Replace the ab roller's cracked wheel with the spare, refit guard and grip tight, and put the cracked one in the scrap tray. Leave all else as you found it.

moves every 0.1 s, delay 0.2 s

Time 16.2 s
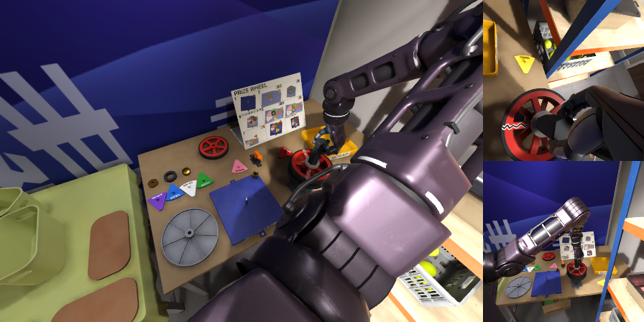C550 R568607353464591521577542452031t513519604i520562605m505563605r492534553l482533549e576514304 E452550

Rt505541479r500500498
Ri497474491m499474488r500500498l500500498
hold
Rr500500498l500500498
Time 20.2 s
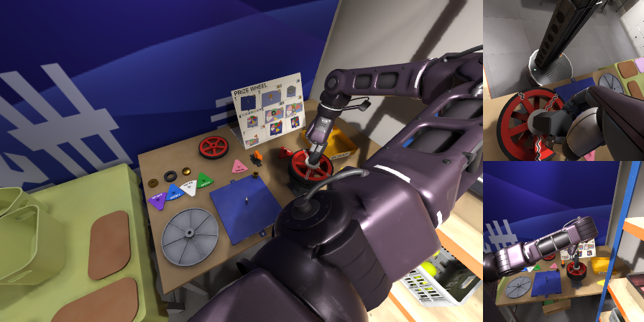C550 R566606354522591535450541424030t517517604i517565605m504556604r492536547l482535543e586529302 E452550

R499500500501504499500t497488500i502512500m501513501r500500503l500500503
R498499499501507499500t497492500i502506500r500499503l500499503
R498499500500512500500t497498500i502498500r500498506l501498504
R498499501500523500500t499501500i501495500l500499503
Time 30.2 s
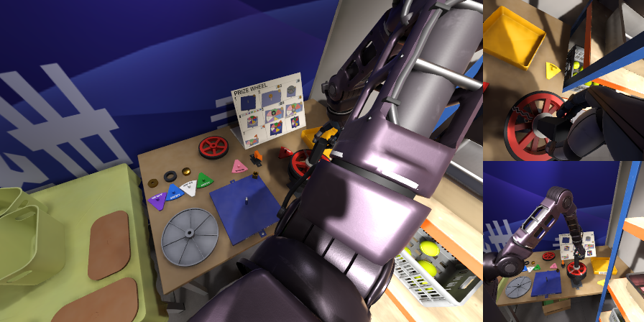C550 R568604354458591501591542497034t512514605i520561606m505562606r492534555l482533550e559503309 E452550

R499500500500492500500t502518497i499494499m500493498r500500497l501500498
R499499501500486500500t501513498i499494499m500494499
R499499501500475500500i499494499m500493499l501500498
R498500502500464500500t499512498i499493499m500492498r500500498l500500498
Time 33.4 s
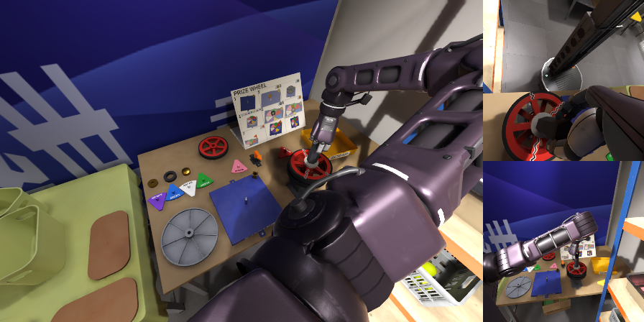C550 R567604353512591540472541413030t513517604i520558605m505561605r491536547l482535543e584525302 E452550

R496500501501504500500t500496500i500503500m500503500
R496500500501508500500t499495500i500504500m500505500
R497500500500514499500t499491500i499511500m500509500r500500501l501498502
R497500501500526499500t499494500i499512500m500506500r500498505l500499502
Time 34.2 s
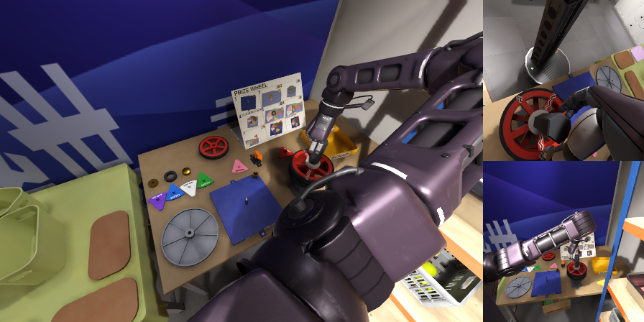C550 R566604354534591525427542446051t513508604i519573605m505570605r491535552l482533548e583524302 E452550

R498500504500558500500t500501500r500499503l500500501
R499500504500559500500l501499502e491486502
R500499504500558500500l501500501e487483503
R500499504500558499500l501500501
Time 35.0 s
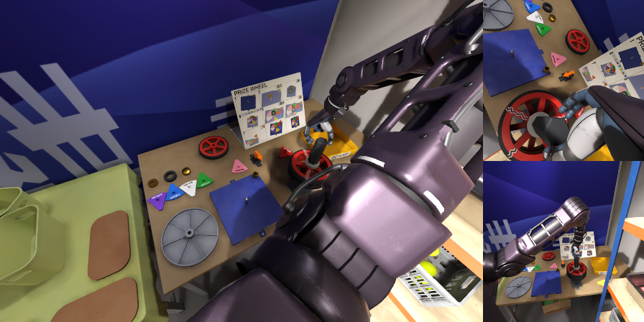C550 R567604355527591467443542571050t512508604i520570605m505570605r491533555l482533550e575512303 E452550

R503500500500559500500e480486507
R503499500501559500500e480488507
R503499499501559500500e480490508
R503499498500559500500e480492509
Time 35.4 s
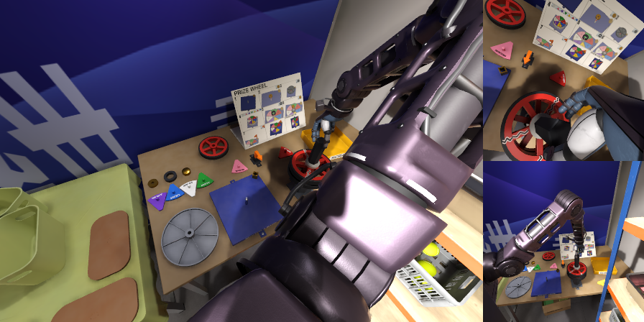C550 R568604355494590458512543590050t512508604i520570605m505570605r491533555l482533550e567506306 E452550

R502500497500558500500e483495508
R502500496500559499500e487497507
R502499495500560499500e490498506
R501499495500560500500e494500505
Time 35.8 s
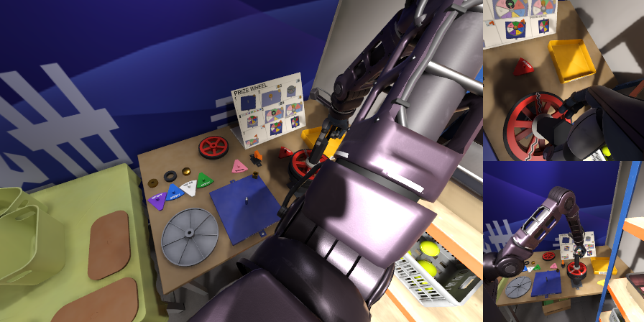C550 R568604355466591475574543552049t512508604i520570605m505570605r491533555l482533550e560503308 E452550

R500500495500559500500e499503503
R499500495500559500500e505505501
R498500495500558500500t500505500i500494500m500495500e507506501
R497499496500552500500e508506501
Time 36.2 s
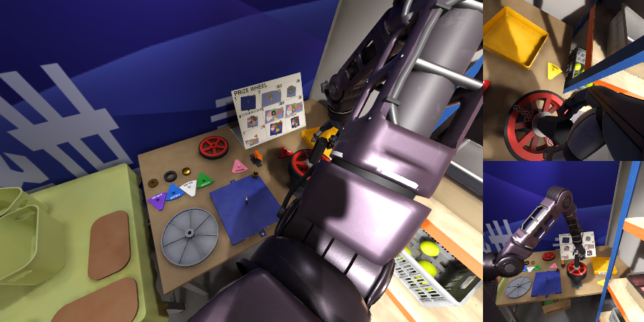C550 R568604354458590508588543481049t512508604i520570605m505570605r491533555l482533550e559503309 E452550

R497499496500546499500t500505500m500495500e505505502
R497499497500535499500t500504500i500495500m500495500e500503503
R498500498500524500500t500504500i500495500m500495500
R498500499500512500500t500504500m500495500
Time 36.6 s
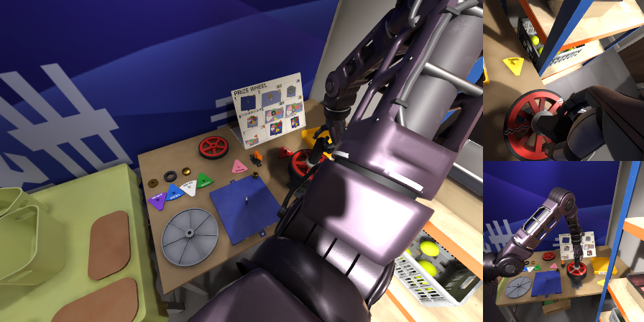C550 R568604353472591531560542432038t512514604i520564605m505564605r491533555l482533550e560504310 E452550

R499500499500503500500t500501500m500498500
R499499499500498500500t501505499
R499499500500496500500t501511498i499496499m500496498r500500498l500500498
R499500500500492500500t502516497i499493499m500493498
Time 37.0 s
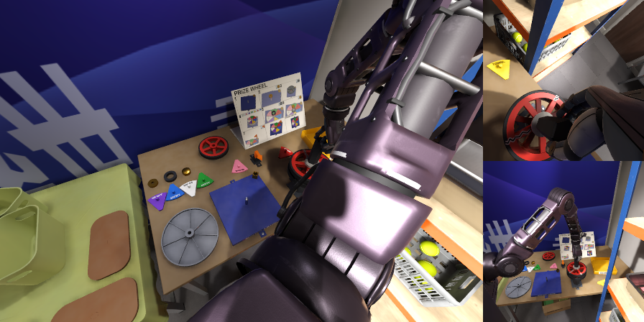C550 R568604353475591534553542426034t512515604i520561605m505562605r491533555l482533550e560505310 E452550

R499500500500487500500m500492498r500500497
R500500501500475500500t500515497i499491499m500490498l501500498
R501500502501463500500t499516496i499491498m500489497r500500498
R501500503501452501500r500500498l501500498
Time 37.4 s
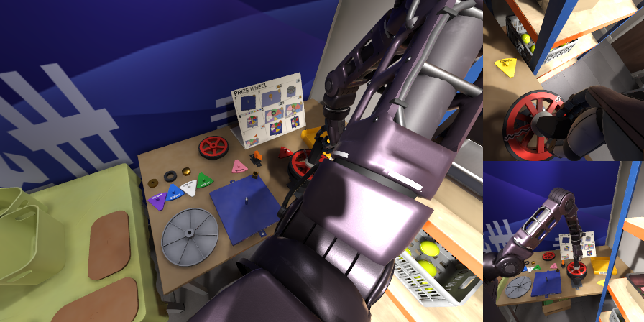C550 R568604354467591526570542443031t514518604i520560605m505562605r492533552l482533547e561505310 E452550

R500500504500446501500r500500498l500500498
R500500504500443500500r500500498
R498499504501442500500e518507490
R497499504501441501500r500501498l500501498e520509489
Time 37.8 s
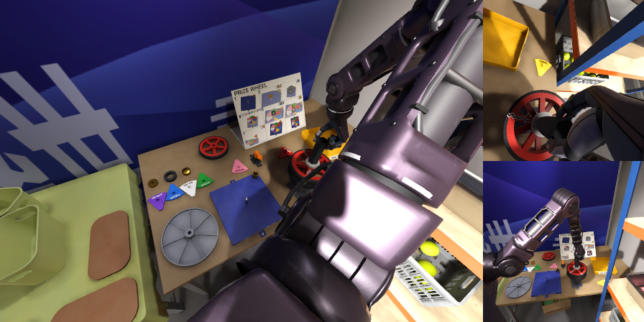C550 R568604354458591500591542496030t513518604i520559605m505562605r492533550l482533545e567506306 E452550

R496499504500441501500e522513489
R496499504500441501500e523516489
R495500503500442500500
R495500502500442500500r500501499l500501499
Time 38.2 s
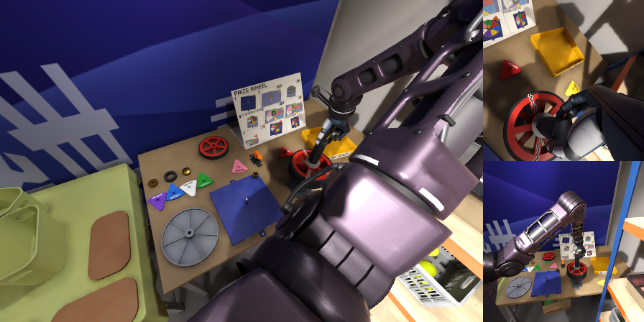C550 R568604355471591469564543564030t513518604i520559605m505562605r492534548l482534543e575510301 E452550

R494499501500441500500
R494499501500441501500
R494500500500441501500
R494500499499441500500t499517496i499494499r500501499
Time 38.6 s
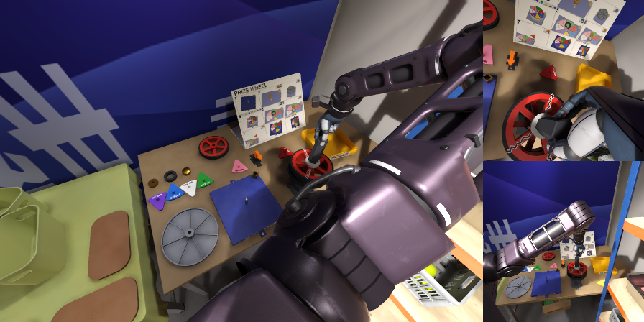C550 R567604355506591458488542590030t513517604i520558605m505561605r492535547l482535543e584519298 E452550

R494499498499441500500e508519501
R495499497499441500500e506518503
R495499497500441500500e505517503
R496500497500441500500
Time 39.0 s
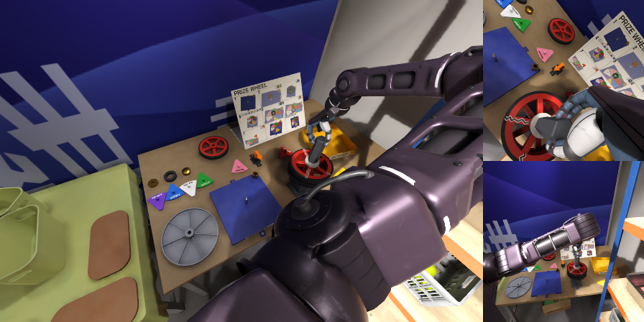C550 R567603355535591476426542553030t514517604i520559605m505561605r492536547l482535542e588527297 E452550

R497500496499441500500
R497500496499441500500
R498500496499440499500e498506507
R499500496499440499500t497518495m500491497e492491509
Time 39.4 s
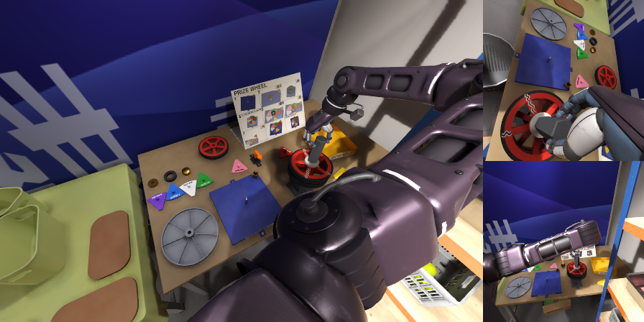C550 R566603354541591509411542483030t514517604i520559605m505561605r492536547l482535542e589533298 E452550

R500500497499442499500e488482510
R500500497499448499500e487479508
R500500498500454499500e490486506
R500500498500464499500e493490504
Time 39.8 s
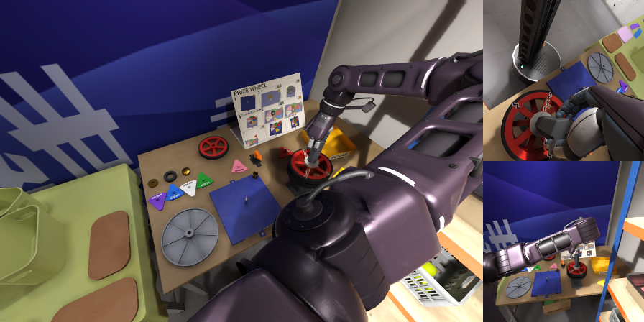C550 R567604354524591535447542426031t514517604i520559605m505561605r492536547l482535542e586528301 E452550

R499500499500475500500t496518496e494492503
R498500500500487499500
hold
R497500500
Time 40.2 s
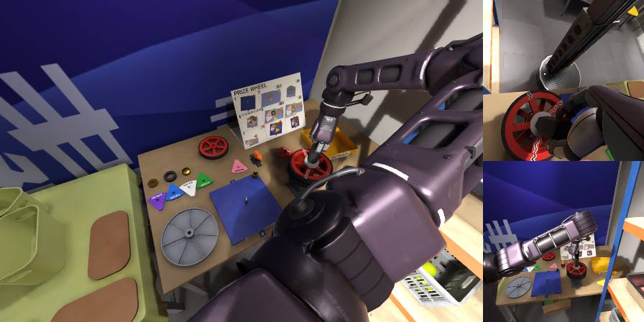C550 R567603353512591540472542414031t513517604i520559605m505561605r492536547l482535542e584524302 E452550

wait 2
Rt498509498i499497499m500495499
R497500500501502500500t501500500i500499500m500499500
R497500500501503500500t500498500i500502500m500502500
R497500500500505499500t500496500i500504500m500504500
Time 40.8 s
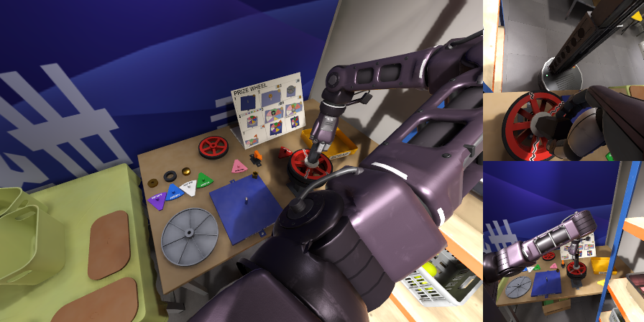C550 R567603353512591540473542413031t513517604i520559605m506562605r492536547l482535542e584524302 E452550

R497500500500508499500t499492500i499511500m500509500r500500501l500500501
R497500501500514500500t499492500i499511500r500499505l500498504
R497500501500526500500t500495500i499510500m500504500r500499504l500499503
R497500501500538500500t500499500i500502500l501498505
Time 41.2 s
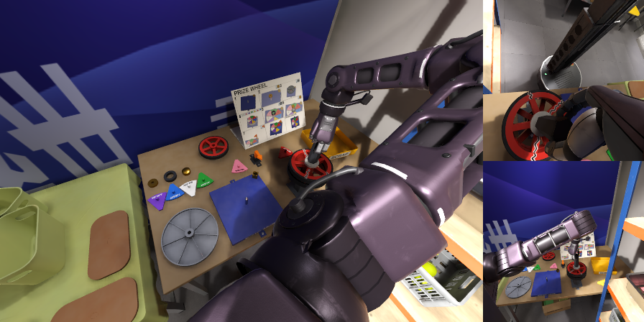C550 R567603353515591539466542416044t513511605i520567605m506568605r492535547l482535543e584524301 E452550

R496500501500548500500i500499500r500498503e496494502
R496499502500555500500i500497500l501499503e494491502
R496499504500559499500r500499503e493490502
R497499504500560499500l500500501e493489502
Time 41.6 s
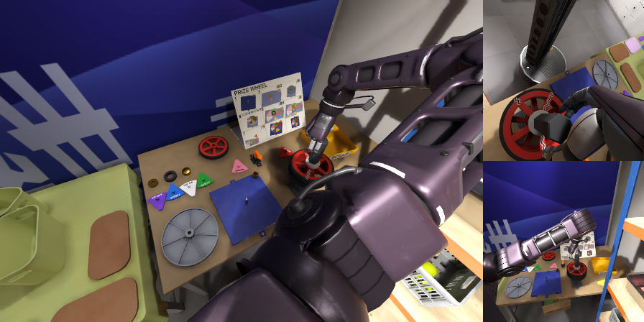C550 R566604354534591526427542447050t513508604i520571605m506570605r492533552l482533548e582522302 E452550

R499499504500559500500l500500501e491487502
R500500504500560500500r500501501e488484503
R501500504500560500500e488486502
R501499503501560500500e489487502
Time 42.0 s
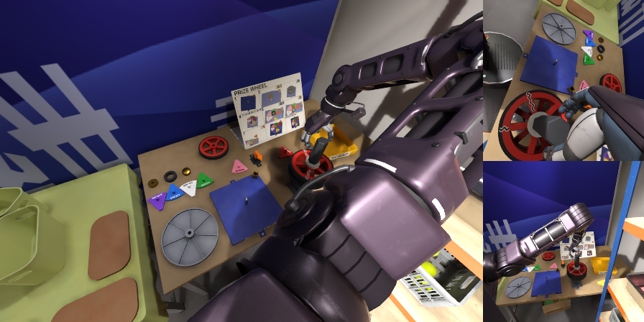C550 R566604354542590492411543518049t513508605i520570605m506570605r492533554l482532550e578516303 E452550

R502499502501559500500e489487501
R503499502500560500500e487487503
R503500501500560500500e484488505
R503500500500560500500e480487507
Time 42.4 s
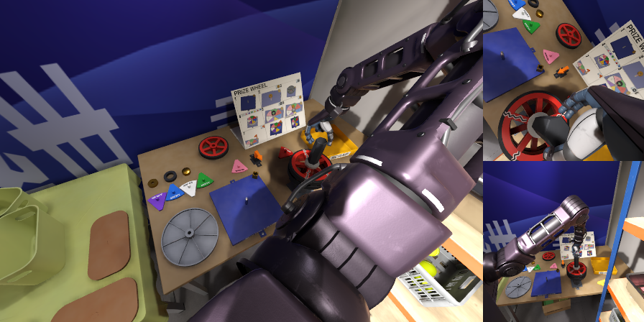C550 R567603355522591464454542578050t512508604i520570605m506570605r492534555l482532550e573510303 E452550

R503499499500560500500e478487509
R503499499500560500500e479489509
R503499498500560499500e480492509
R502500496500560499500e483495508
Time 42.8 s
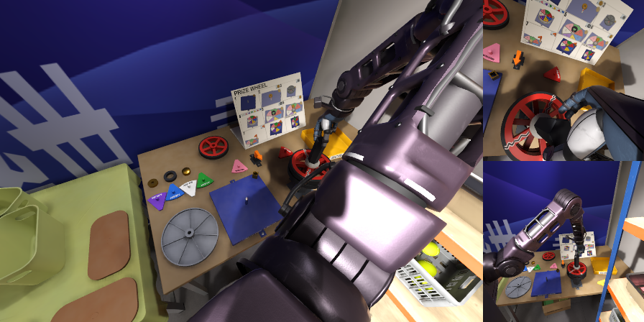C550 R568603355484590460535543583049t512508605i520570605m506570605r492534555l482532550e565505306 E452550

R502500496501560500500e486496507
R502500495501561500500e492499505
R501499495500561500500e497501504
R499499495500560500500e502503502
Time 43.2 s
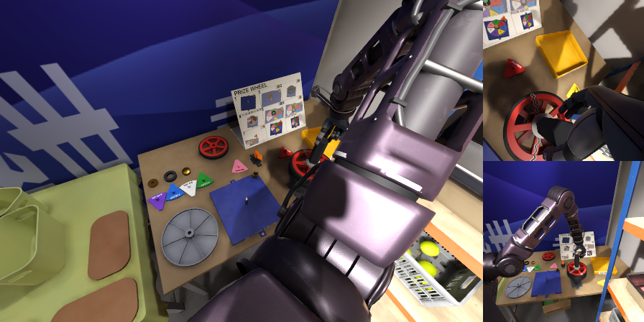C550 R568604355460590486585543530049t512508605i520570605m506570605r492534555l482532550e559503309 E452550

R498500495500559499500e507506501
R498500494500558499500t500505500i500495500m500495500e508507500
R497500495500554500500
R497499496500546500500t500505500i500495500m500495500
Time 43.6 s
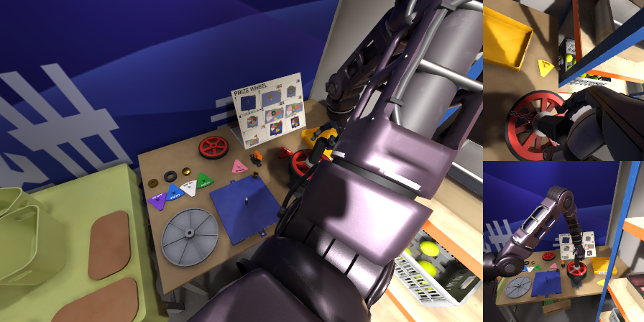C550 R568604354461591516584542465049t512508605i520570605m506570605r492534555l482532550e560504309 E452550

R497499498500535500500t500504500i500495500m500495500
R497499499500524500500t500504500i500495500m500495500
R498500499500512500500t500504500i500495500m500495500
R499500499500503500500t500499500i500499500m500499500
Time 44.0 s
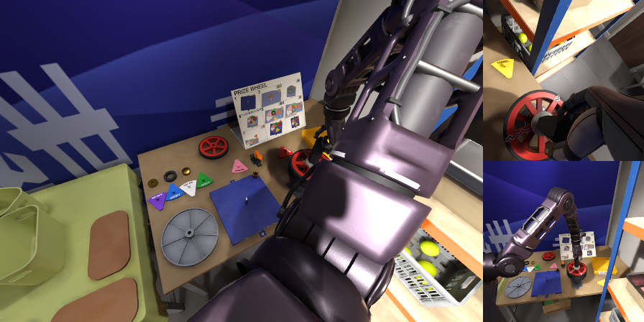C550 R568603353476591535550542425037t513514605i520563605m506564605r492534555l482532550e558504311 E452550

R499499500500498500500t501507499i499497499m499497499
R499499500500496500500t502514497i499494499m499494498r500500498l500500498
R499500500500492500500t502519496i499492498m499492497l501500498
R500500500500486500500i499491498r500500497
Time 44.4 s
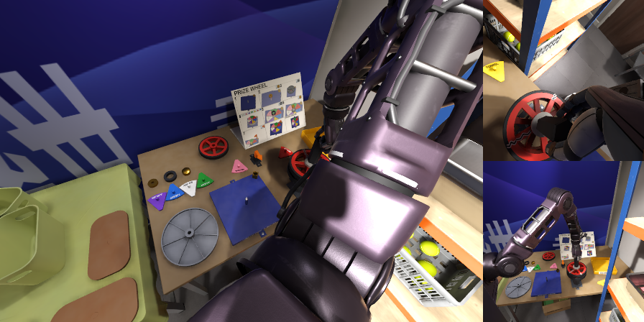C550 R568603353478591536546542422034t512515604i520562605m505562605r492534555l482532550e558504311 E452550

R500499500500475500500t501517496i499490498m500490497l501500498
R501499502500464500500m501489497r500500498
R501500503501452501500t499515496r500500498l500500498
R501500504501445501500r499500498l500500498
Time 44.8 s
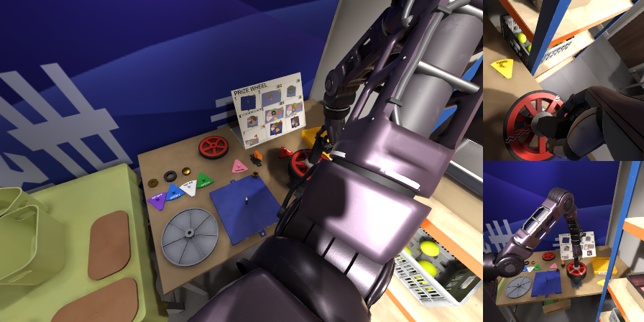C550 R568603354468591526569542441030t514518604i520560605m504562605r492534552l483532547e560504309 E452550

R500499504501441500500e517504490
R499499504500440500500t498516496r500500498l500501498e518506490
R497499504500440501500e521509489
R497499504500441501500
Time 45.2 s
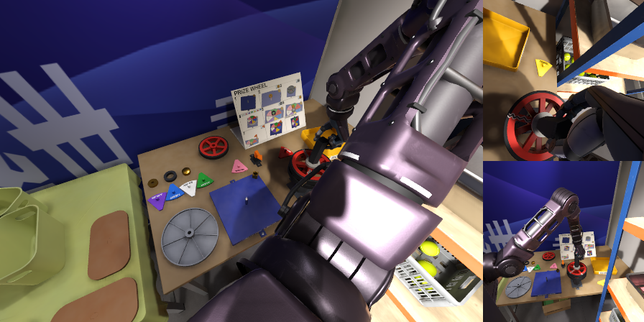C550 R568603354458591495590542509030t514518604i520559605m505562605r492533550l482533545e567506305 E452550

R496500503501440501500i499493498r500501499l500501499
R496500503501440500500
R495499502500440500500
R495499502500440500500
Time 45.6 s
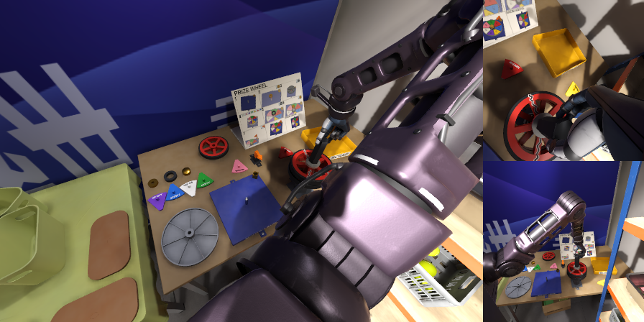C550 R568603355475591466555542572030t513517604i520558605m505561605r492534548l482534543e577511301 E452550

R495499501499440501500t499517496i499494499r499501499l500501499
R495499500499440501500
R494500499499440501500
R494500499500439500500
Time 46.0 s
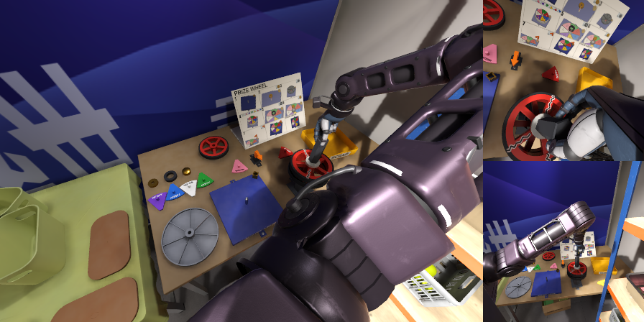C550 R567603355504591458493542590030t513517604i520558605m505561605r492535547l482535543e585521297 E452550

R495499498500440500500
R495499497499440500500
R495499497499440500500t496518496i499495499m500492497r500501500
R496500497499440500500
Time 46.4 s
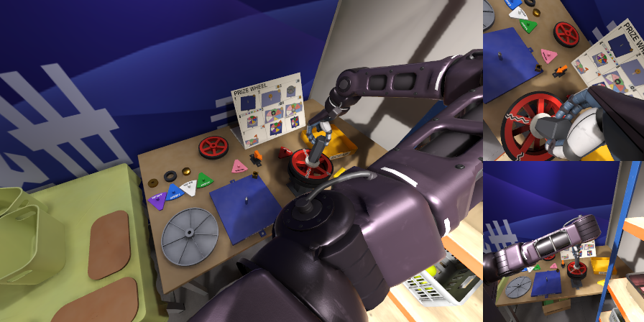C550 R567603355534591475428542555030t514517604i520558605m505560605r491535547l482535542e589529297 E452550

R497499497499440500500
R498499497499440500500e496501508
R499500497499440499500e491488509
R499500497499441499500e487479510
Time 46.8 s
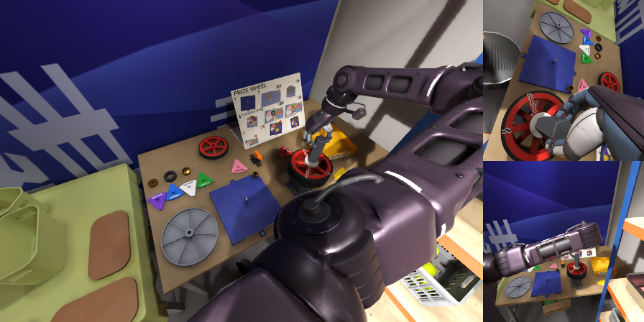C550 R566603354541591509411542484030t515517604i520559605m505561605r491536547l482535542e589534299 E452550

R499500497499446499500t494517496e487480509
R500500498499455500500e489484506
R499500499500466500500e492488504
R498500499500475500500e493491504
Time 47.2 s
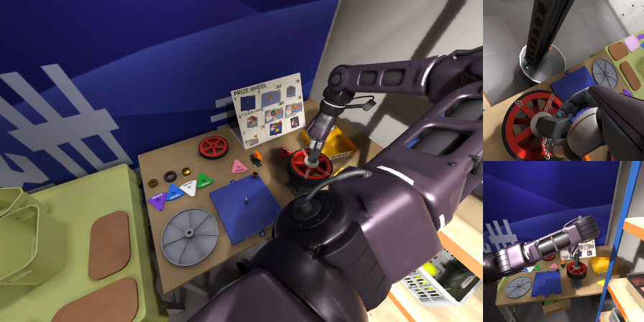C550 R567603353521591536453542422030t514517605i520559605m505561605r491536547l482535542e585526301 E452550

R497500499500486499500
hold
R496500500
hold
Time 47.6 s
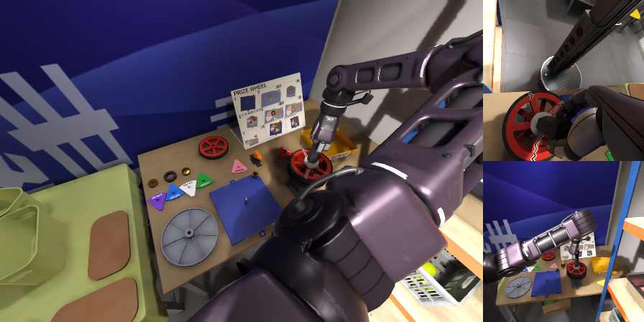C550 R567603353512591540473542413030t513517604i520559605m505562605r491536547l482535542e583524302 E452550

hold
R496500500500502500500t498508498i499497499m500495499
Rt500499500i500499500m500499500
R496500500501503500500t500498500i500502500m500502500
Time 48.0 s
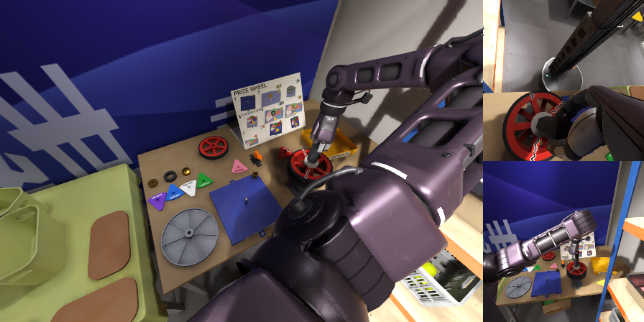C550 R567603353512591540472542413030t512518604i520559605m506562605r491536547l482535542e583524302 E452550

R496500500501504499500t500496500i500504500m500504500
R496500500500509500500t499491500i499510500m500509500r500500501l500500501
R496500501498515500500i499511500r500500503l500498504
R497500501498526501500t500495500i499509500m500504500r500499503l500499503
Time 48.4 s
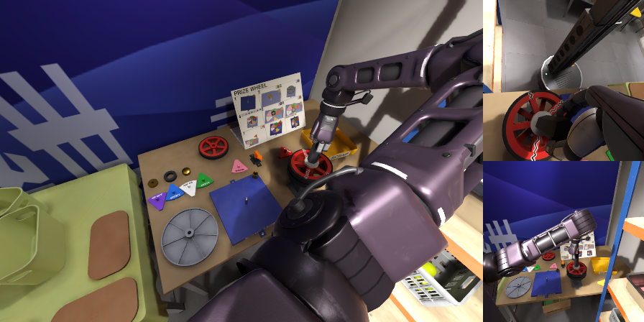C550 R567603353514591540467542415040t513513605i521564605m506566605r491536547l482535543e584523302 E452550

R497500501498537501500i500503500r500498505l501498505
R497499502498548502500i500499500r500499503e497497502
R497499502498554502500r500500503l501499503
R497499503498557503500r500500502
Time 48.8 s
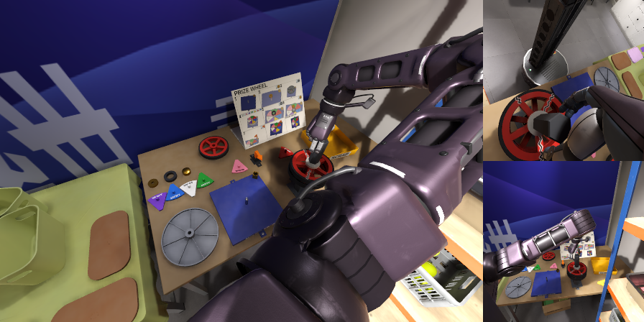C550 R566603354529592527431539439051t513508605i520572605m506571605r492534552l482533548e583523302 E452550

R498499503499558504500t500501500l500500501e498491496
R500499503500557504500r500500501l500500501e501492493
R500499503501558503500r500500501e504494490
R500499503502558503500
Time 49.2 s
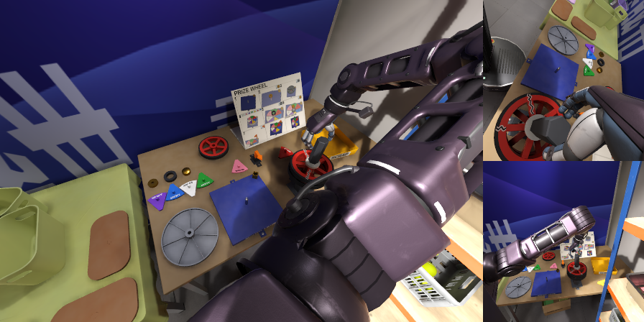C550 R566603354534594498406534507050t513508605i520570605m506571605r492534554l482533549e582520300 E452550

R501500502502558503500r500499501e497486491
R502499501503557503500e491481494
R502499501503558503500
R502499501504558502500e466468511
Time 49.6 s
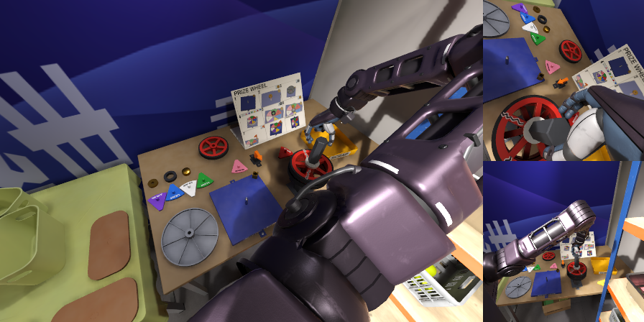C550 R567603355520595478440530574049t512509605i520570605m506571605r492534555l482533550e581514297 E452550

R501499500504559501500
R500499500504559500500
R501499499504559499500
R501500499504558498500
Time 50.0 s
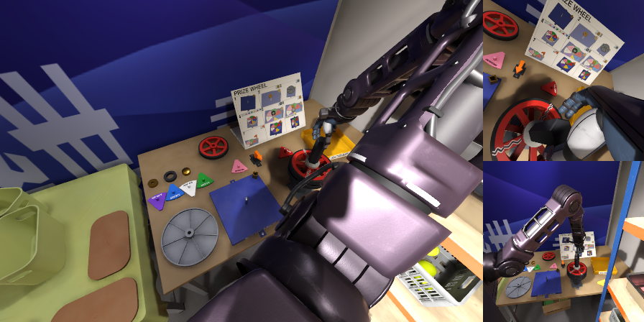C550 R567603355497597475512525596049t513509605i520570605m506571605r492534555l482533550e561500305 E452550

R501500498504555498500
R500500497502544498500e455506519
R500500497501533498500e480504508
R502499498501528498500
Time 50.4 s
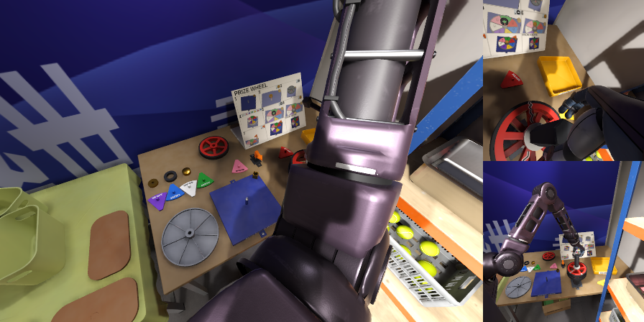C550 R568603355485598486573520565049t513509605i520570605m506571605r492534555l482533550e536499316 E452550

R503498499502529497500e497502503
R501499498502530497500
R499500497501539497500e510504502
R499500498501550497500e525507501
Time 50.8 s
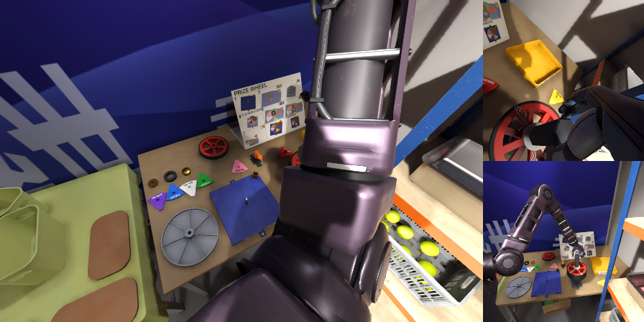C550 R568603354484599494593517533049t513509605i520570605m506571605r492534556l482533550e532500317 E452550

R499499498500556496500e537513502
R499499497499557496500t500505500i500495500m500495500e537519506
R498499497498552497500
R498499497498544497500t500505500i500495500m500495500
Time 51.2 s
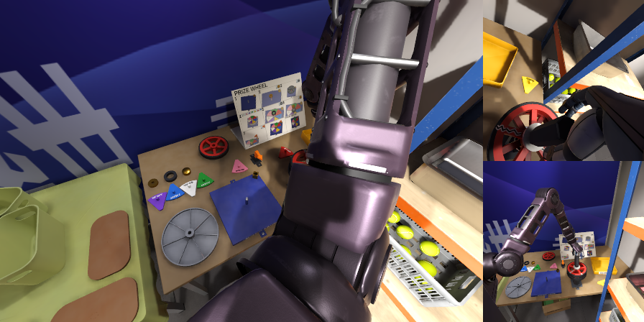C550 R568603354489599505588512453045t513511605i520568605m506568605r492534556l482533550e544504318 E452550

R498500497498533498500t500504500i500495500m500495500
R498500498499522499500t500504500i500495500m500495500
Rt500504500i500498500m500496500
Rt500504500i500502500m500496500
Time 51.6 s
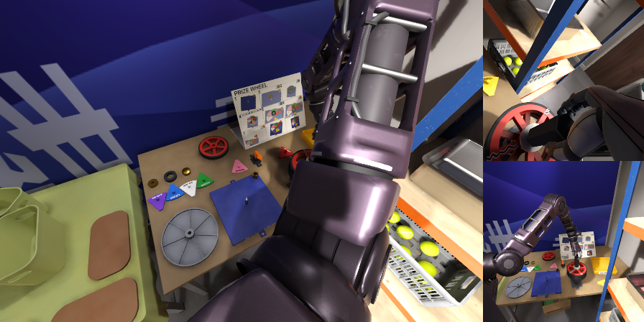C550 R568603354494600507562509422035t513515605i520563605m506563605r492534556l482533550e547510321 E452550

R499499499500498500500t500504500m500496500
R499499499500496500500t500504500m500498500
R499499500500492500500t500503499i500498500
R500500500500485500500t500510498i499494500m499495499r500500498l500501499
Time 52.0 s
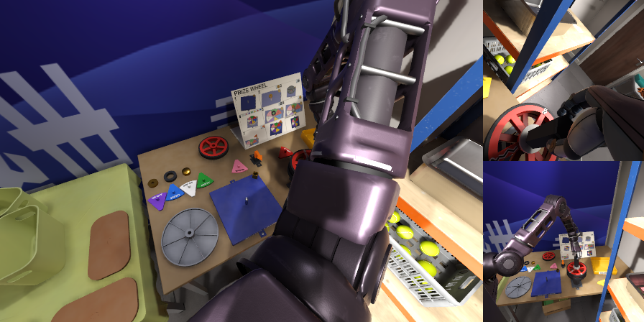C550 R568603354494600506562509422032t513518605i520564605m506560605r492534556l482533550e547510321 E452550

R500500500500474500500t501515496i499491499m499492497l501500498
R500499500501463500500t500516496i499492499m500490497r500500497
R500499500501455500500t500517495i499492498m500489496l501500498
R500499500500451500500t499511498i500495499m500492498r500500498l501500498e507486486
